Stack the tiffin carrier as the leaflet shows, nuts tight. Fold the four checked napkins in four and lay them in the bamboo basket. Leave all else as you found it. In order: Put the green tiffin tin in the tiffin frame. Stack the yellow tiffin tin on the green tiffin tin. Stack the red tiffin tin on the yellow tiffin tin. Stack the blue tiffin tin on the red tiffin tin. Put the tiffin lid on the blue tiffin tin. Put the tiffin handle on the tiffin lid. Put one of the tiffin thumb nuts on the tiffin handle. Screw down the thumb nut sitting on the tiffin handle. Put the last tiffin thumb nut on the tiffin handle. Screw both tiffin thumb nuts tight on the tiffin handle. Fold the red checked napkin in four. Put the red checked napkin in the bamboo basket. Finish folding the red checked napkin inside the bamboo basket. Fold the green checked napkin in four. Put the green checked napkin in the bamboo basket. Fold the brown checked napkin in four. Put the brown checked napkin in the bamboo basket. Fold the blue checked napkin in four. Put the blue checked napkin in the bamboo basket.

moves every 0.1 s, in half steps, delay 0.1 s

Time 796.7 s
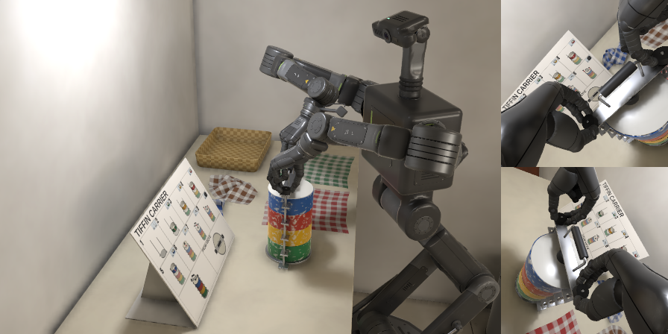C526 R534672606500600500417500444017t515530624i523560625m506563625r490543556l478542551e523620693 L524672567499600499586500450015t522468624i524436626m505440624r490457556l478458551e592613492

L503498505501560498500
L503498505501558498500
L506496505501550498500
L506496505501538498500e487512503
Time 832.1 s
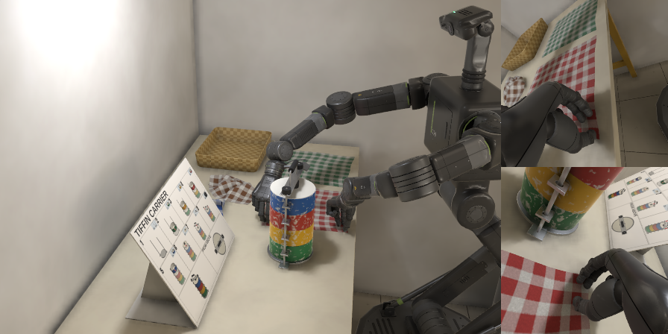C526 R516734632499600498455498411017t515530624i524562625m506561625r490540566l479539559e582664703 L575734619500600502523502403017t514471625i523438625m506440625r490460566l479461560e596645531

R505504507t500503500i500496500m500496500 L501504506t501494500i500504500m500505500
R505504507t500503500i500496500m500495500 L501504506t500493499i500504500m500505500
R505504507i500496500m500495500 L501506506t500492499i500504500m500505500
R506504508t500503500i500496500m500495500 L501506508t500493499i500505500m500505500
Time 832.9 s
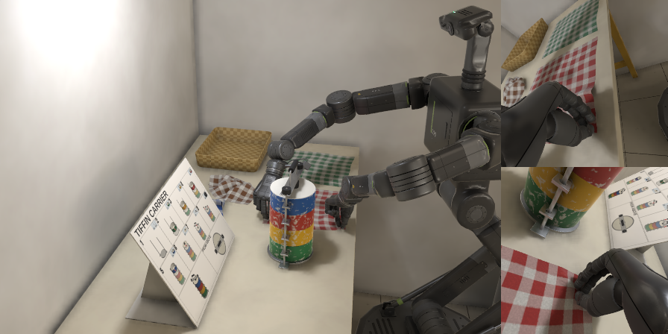C526 R517734634499600498455497411000t515537624i524553626m506550625r490540566l479539559e582664706 L575734621500600502523502403000t514462625i524448626m506452626r490460566l479461560e595646532

R503504503t500504500i500494499 Lt501491499i500505499
Rt500505500 Lt501492497i499503499m500503498l500500499
Rt500507500 L502506501t502484494i498506498m499507496r500500497l500500498
Lt503474490i496511495m499511493l501500497
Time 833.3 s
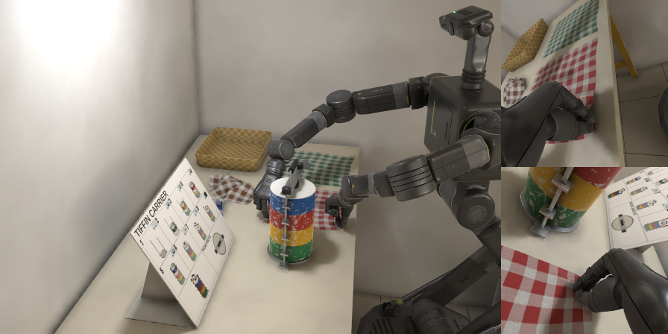C526 R517734634499600498455497411000t515539625i524547625m506548626r490540566l479539559e582663706 L575734621499600502523502403000t515459626i524451625m506452626r490460566l479461560e595646532

Rt500508499 Lt503473490r500500497
Rt501511496i498496499m500495498r500500499 Li496511495r500500497l501499497
Rt502521492i496492496m499491495r500500497l501501498 Lr500500497
Rt503526489i495489495m498488493 Lr500500497l500500498
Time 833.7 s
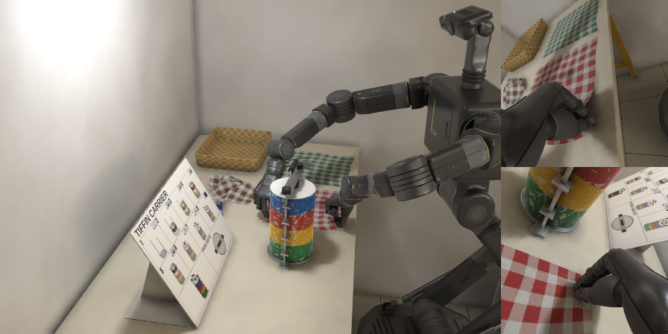C526 R517733634499600498455497411000t515542626i525548625m507548626r490540566l479539559e582663706 L575734621500600502523502403000t515453624i524450626m504455624r490460562l479460556e595646532

Rr500500497l501501497 Lt503479491m501508495r500500497l500500498
Rr500500497 Ll500500498
Rm498490494l500500498 Lr500499497l500499498
Ri497487494r500500497l500500498 Ll500499498
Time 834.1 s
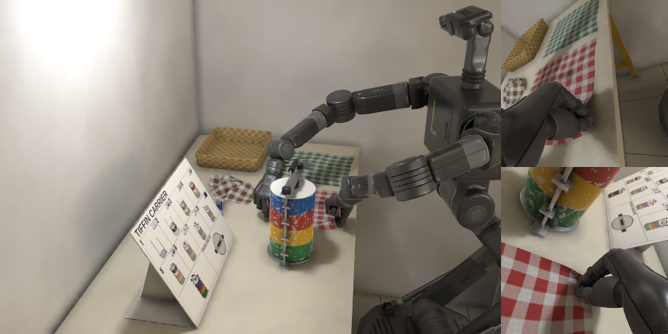C526 R516734634499600498455497411000t516543625i523550625m507546625r490540562l479540556e582663706 L574734622499600503523503403000t516454625i523448626m506455624r490460559l479460554e595646532

Rl500500498 Ll500499498
Rr500500497l500501498 Lr500499499
Rr500501497l500501498 Ll500499499
Rl500501498 Lr499499499
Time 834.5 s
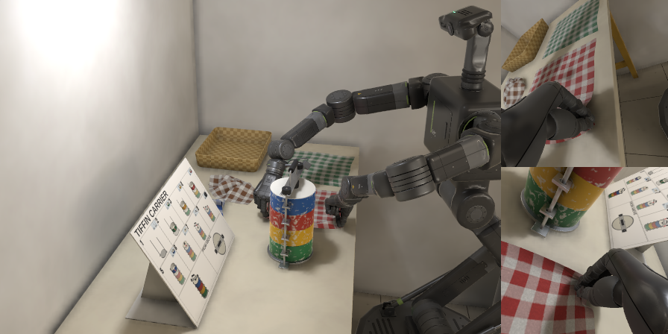C526 R517734634499600498455497411000t514544625i522549625m504546625r490540559l478540553e582664706 L574734622499600503523503403000t517454625i523448626m507455624r490459557l478459551e595646532

R502502501l500501498 L504502501r499499499
R503498503r500501499 L504498501
R503494505l500501499 L505492504r500499499
R503486505 L503486505
R502478507r499501499 L504480508
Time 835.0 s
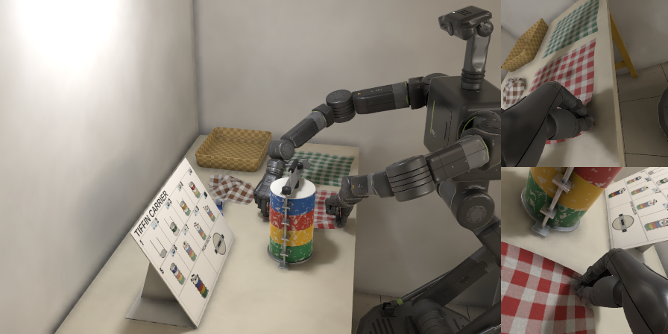C526 R517733635499600498455498411000t514545625i522550625m504546625r490542557l478542551e582663707 L574733622500600502523502403000t517454625i523448626m507455624r490458556l478458551e595646532

R505476507e498482512 L505478507
R504476508r499501499e498482509 L505476507e497482503
R503478505e499484507 L503476505
R502476507 L504478508
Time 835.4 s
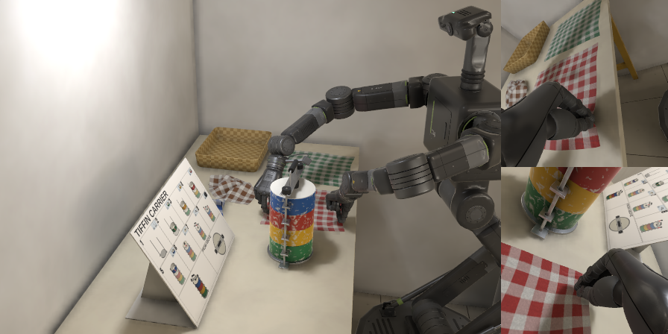C526 R517729636499600498455497411000t514545625i522550625m504546625r490542556l478542551e582659709 L575729623499600502523503403000t517454625i523448626m507455624r490457556l478458551e595643532

R504478508r500501500 L502480507
R504478508t501499500i501500500m502504501r500499503l501499503 L502480507
R503482503r501498506l501498505 L503482505t498503499i501501499m499494501r500501503l501501502
R503488503t500498499i502501500m501504500r500498507l501498506 L505488504t498504499r500502506l501502505
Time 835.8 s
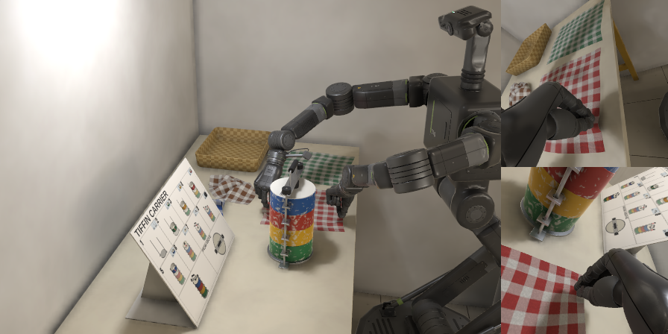C526 R517725637499600498455497411000t515544625i523551626m505548625r490542558l478541552e582657711 L575725624500600502523502403000t517454625i523448626m507455624r490457556l478458551e595641532

Rm500502500r500499506l501498505 Lt498504499r500502507l501502506
R502496501t499501499i500499500 L502496501t498500499i500502499m499497501r500501506
Rt499504498i499497499m499500500r500500501l500500501 Lt499498499i499503500m500498501r500500502
Rm500500499r500500498l500501498 Lm500498501r500499499l500500499
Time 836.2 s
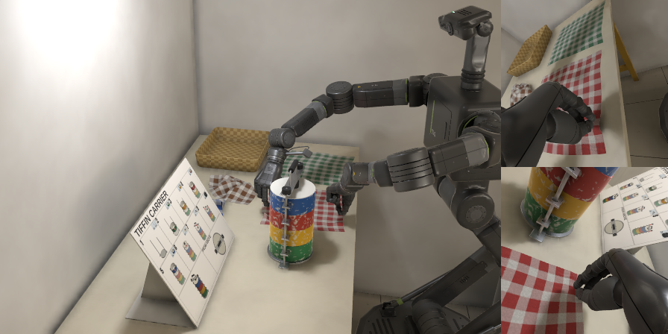C526 R517724637499600498455497411000t516543624i525552626m505549625r490540564l479539558e582657712 L575724624500600502523502403000t516456623i525448626m505452624r490460563l479460557e595640532

Rt499503499m501500500 Lm500498501r500499498
Rm501500500r500501497 Lt499499499i500502499m499498501r500500498
Rl500500499 Lt499502500i500498500m499497501r500500499
Rm499500500l500500499 Lt498517503i502485503m500491503r500503506l501501501
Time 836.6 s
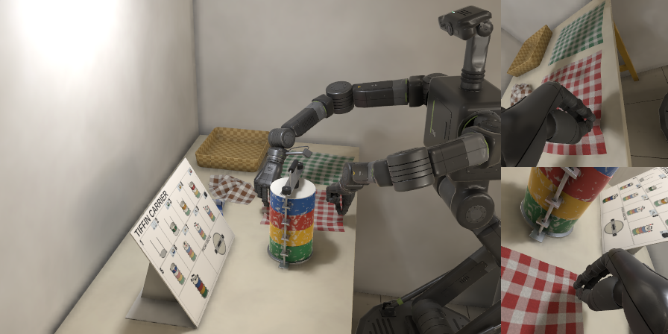C526 R517724637499600498455497411000t516543624i524551626m506549625r490541562l478540556e582657712 L575724624500600502523502403000t516455623i525448626m505452624r490459562l478460556e595640532

Rr500500499 Lt498533504i500462502m499466507r499500531l503505516
Rt500503499 Lt499550500i498453498m499450503r497469557l500491543
Lt501540498i496463495m499452498r496437552l495456550
Lt501526496i497481496r498440529l491431529
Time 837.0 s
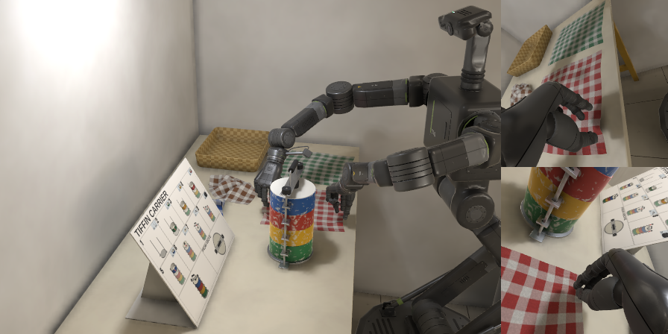C526 R517724637499600498455497411000t516544624i524551626m505549625r490541561l478540555e582657712 L575724624500600502523502403067t515493626i524411628m504413630r489450607l480463586e595640532

Lt500513497i498488496r500464505l492443505
Lr501487498l497472493
Lr500492499l500492496
Lt500500501r500493499
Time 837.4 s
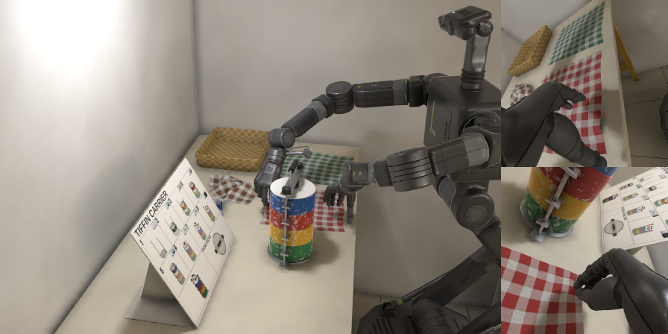C526 R517724637499600498455497411000t516544624i524551626m505549625r490541561l478540555e582657712 L575724624500600502523502403096t515513623i522399626m503393626r488399622l471397603e595640532

Li500496499m501500500r500496500
hold
Rt500501499i499500500
Rt499490502i502512503m500495494
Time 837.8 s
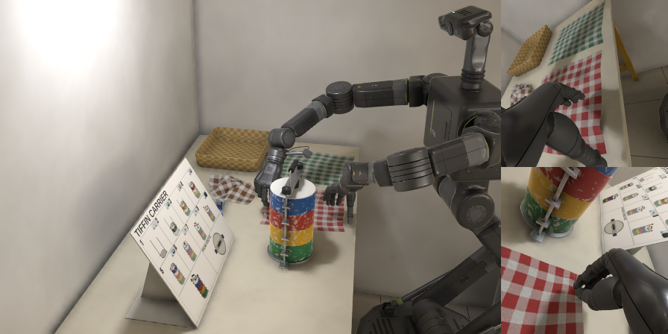C526 R517724637499600498455497411000t516544624i524551626m505549625r490541561l478540555e582657712 L575724624500600502523502403096t515512623i522395625m504393626r487393622l472395602e595640532

Rt499473504i501530504m499489477r500500501l501500500
Rt498461502i496542500m500492461r500500502l501500502
Rt500459499i493537497m500500459l500500502
Rt500468496i493526495m501505474r500500502l500500503
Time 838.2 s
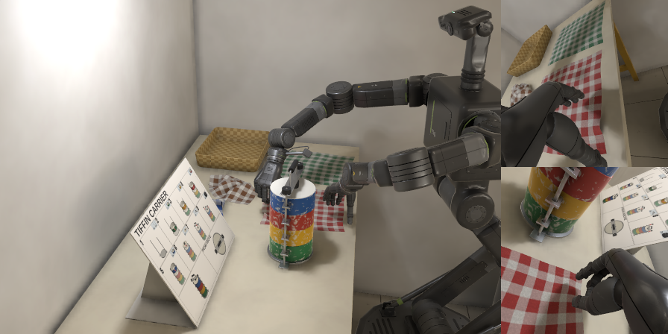C526 R517724637499600498455497411031t514515627i523583629m504538593r490541562l479540556e582657712 L575724624500600502523502403096t515512623i522395624m504393626r487393622l472395602e595640532

Ri495518495r500500502
Rt500489497i496510496m501502497r500500502
Rr500500502
Rt500498500m501500499l500499501
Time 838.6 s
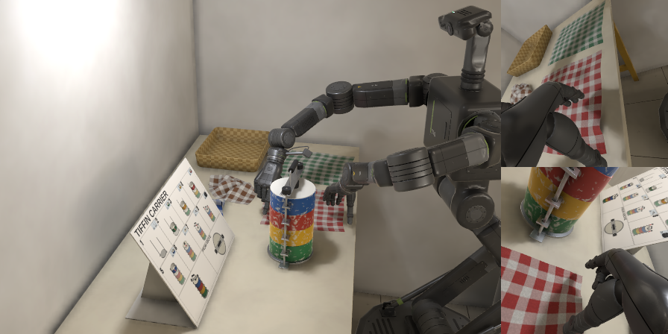C526 R517724637499600498455497411069t515489623i516603625m506544575r490541564l478540559e582657712 L575724624500600502523502403096t515512623i522395624m504393626r487393622l472395602e595640532

Rr500499501
Rr500499501
Rt500505502i499495501l501500500 L502500501t500496501i499507501m500505500r500505500l500504502
R500500500t500510502i499490501 L500502500t500490501i499513501m500511500r500511500l500508504
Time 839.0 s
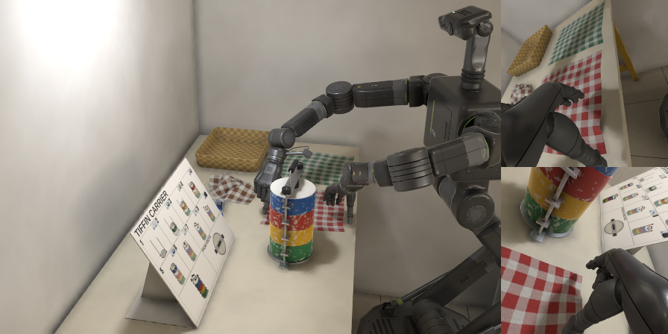C526 R517724637499600498455497411070t515488623i516602625m506544574r490540566l478539560e582657712 L575724624500600502523502403096t515512623i522395624m504393626r487393622l472395602e595640532

R500504500t500515501i499490500 L499504502500502500500t500488501i500514501m500511500r500512500l500508504
R500508500i500496498 L497506503500504500500t500487501i500511500m500511500r500511500
R498508499 L497508503t500488500i500509500m500511500r500512500l500505502
R498508499501500498500t500505499i500496499 L496510502499504502500t500495500i500504500m500510500r500505500l500509503
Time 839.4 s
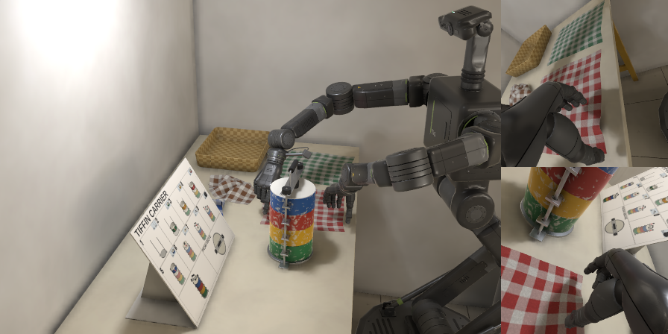C526 R517726637499600498455497411048t515503625i515589626m506544574r490540566l479539559e582658711 L574726625500600502521502402074t515498625i521411626m504407626r488407622l472404606e594641533

R500508497i500495500 L496510502499504502500t500496500i500503500m500505500r500505500l500509503
R498508499t500501500i500498500 L496510502498506499500m499500500r500503500
R498508499t501506500i501494500m500500499r500500499 L497510503498504499500t500492500i500504500m500500499
R498510499t500500499i500499500m499500500r500501500 L497510503500504500500t500498500i500501500m500502500
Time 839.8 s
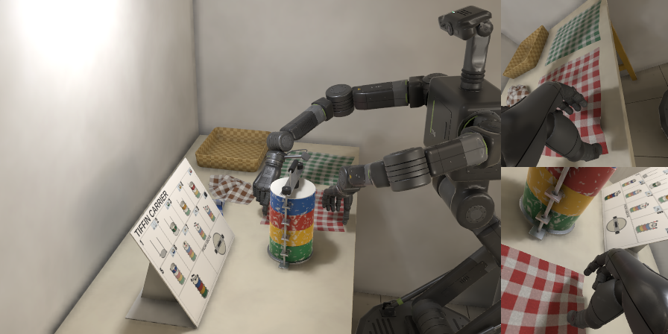C526 R516728637500600498455498411043t515506625i515586625m506544574r490540566l479539559e582660709 L573728625500600502518502402063t515493625i521415626m504413626r488414622l472413609e593641535

R498510499t500502500i500497500r500501500 L497508503499504502500t500495500i500503500m500503500
R498508499502500501500i500501500r500500501 L496508502499504502500t500502500i500499500m500502500
R500506497t500501500i500501500 L497508503500504500500
R500506500m501500500 L497506503500504500500
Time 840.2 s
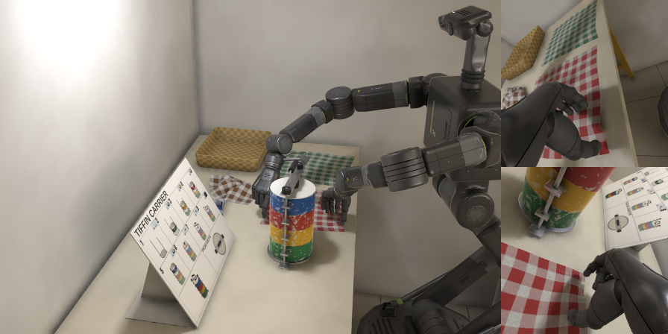C526 R516730636499600499455499411040t515508624i515583625m505544574r490540566l479539559e582661707 L572730625500600501516501401057t515489625i521417626m504416625r488415622l472413610e592643536

L499502502
hold
hold
R503498500
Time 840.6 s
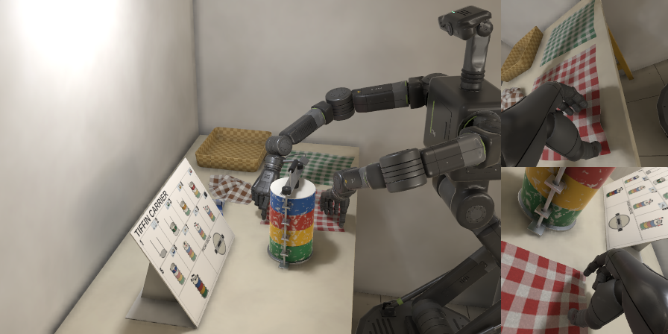C526 R515731636499600499455499411039t515509624i515584625m506544574r490540566l479539559e582661707 L572731626500600501514501401059t515491625i521416626m504416625r488415622l472413610e592643537

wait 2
R502500501 L502500501
R502502501 L502504501
R503506500 L502508501
R503508500 L503508500
R503510500 L503510500
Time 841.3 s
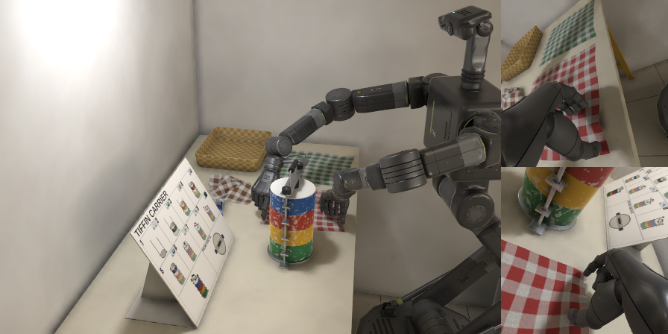C526 R515732636499600499455499411039t515509624i515584625m506544574r490540566l479539559e582662706 L572732626500600501514501401059t515491625i521416626m504416625r488415622l472413610e592644537

R502508501 L502510501
R500506500 L502508501
R500504500 L502504501
hold
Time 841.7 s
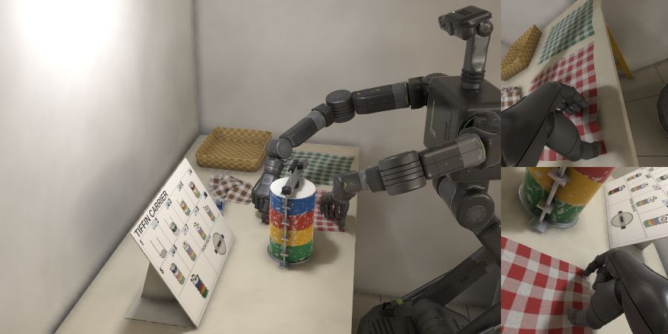C526 R515734636499600499455499411040t515509624i515584625m506544574r490540566l479539559e582663706 L572734626500600501515501401060t515491625i521416626m504416625r488415622l472413610e592645537

hold
Rt500506500i500495500 Lt500496500i500504500m500505500r500505500l500504500
Lt500490500i500510500r500510500l500510500
Ri500495500 Li500505500m500505500r500505500
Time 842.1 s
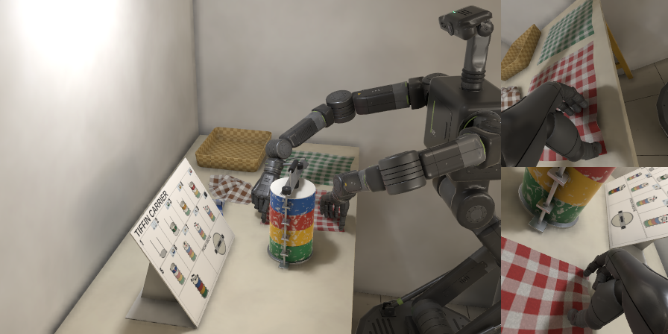C526 R515734636499600499455499411036t515511624i515581625m506544574r490540566l479539559e582663705 L572734626500600501515501401055t515490625i521420626m504419625r488420622l472418610e591645538

Rt500505500i500495500 Lt500496500i500505500m500505500r500505500l500503499
Ri500495500 Lt500496500i500503500m500505500l500501500
Rt500504500 Lt500496500r500503500
Rt500504500
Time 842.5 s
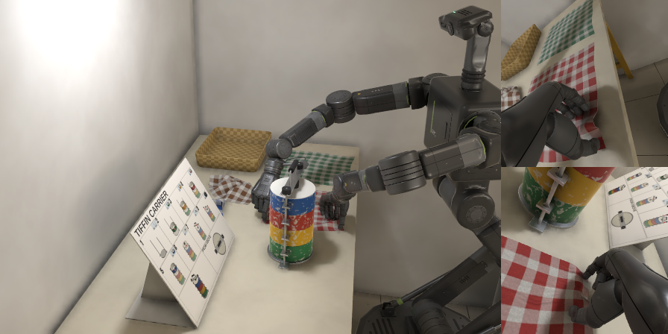C526 R515734636499600499455499411030t516514624i515576625m506544574r490540566l479539559e582663705 L572734626500600501515501401045t515485625i521425626m504425625r488425622l472423610e591645538

Rt500504500 Li500503499r500505500l500504500
Rt499505500 Lt501492499i500506499m500502500r500507500l500507500
Rt499503500i500496499r500500499 Lt501489498i500507499m500503499
Rt500507500i501491499m500500497r500500497l500500498 Lt501489498
Rt500509499i501489498 Lt501494499i500503500m500503500r500503500l501503500
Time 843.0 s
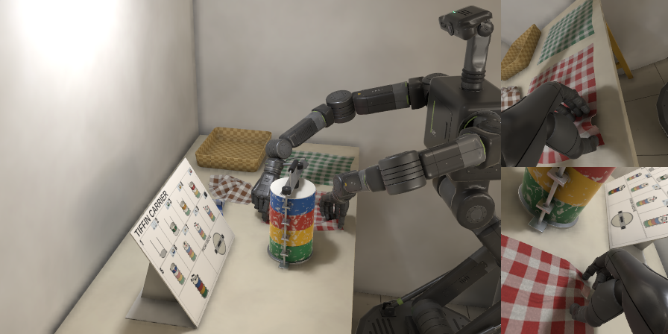C526 R515734636499600499455499411026t515517624i515573625m507544574r490540566l479539559e582663705 L572734626500600501515501401033t515477624i521431625m504428625r488431622l472429610e591645538

Rt501510499i501491499m500500497r500500497l501500497 Lt500499500r500503500l501503500
Rt500507499m500500497r500500497 Lt500502501r500503500l500503500
Rt500503500i500499501m500500497r500500497l501500498 Lm500501500r500502500l500503500
Rt499500501m500500497r500500497l500500498 Lt500502501m500501500r500502500
